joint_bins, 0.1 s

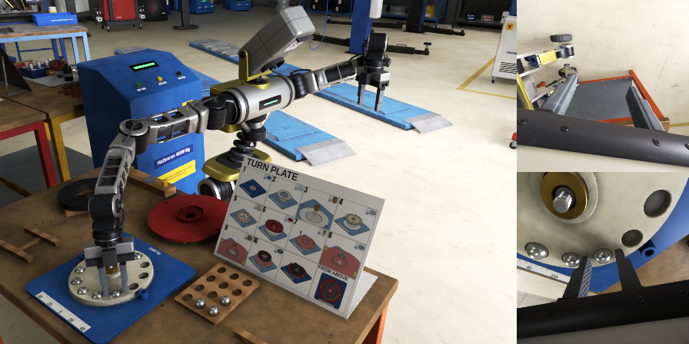R joints 76 95 -94 52 -74 61 -14, 279 -762 44, 23 -15 -96, 53 85 0, 34. L joints 113 45 -77 101 -67 115 -42, 390 201 317, 0 0 -100, 97 -25 0, 70. Torso joints 413. Base. Camera 1100 -1151 793, -60 66 -45, 74 68 1

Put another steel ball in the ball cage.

129 129 131 129 125 131 129 80 128 128 128 128 128 128 128 163 128 128 128 128
